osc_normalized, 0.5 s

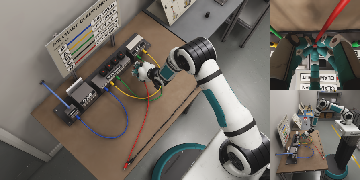R 675 -148 912, 70 -7 -72, 63 53 56, 10, tips 0 -15 146, 15 -2 146, 7 9 144, -7 9 144, -10 -4 144. Base. Camera 240 367 2264, 25 -28 -93, -75 -66 0

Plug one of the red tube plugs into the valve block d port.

[0.034, 0.049, -0.013, 0.000, 0.022, 0.268, 1.00, 0.000, -0.008, 0.008, 0.007, 0.000, 0.003, 0.000, 0.000, 0.000, 0.000, 0.000, 0.000, 0.000, 0.000, 0.000, 0.000, 0.000, 0.000]
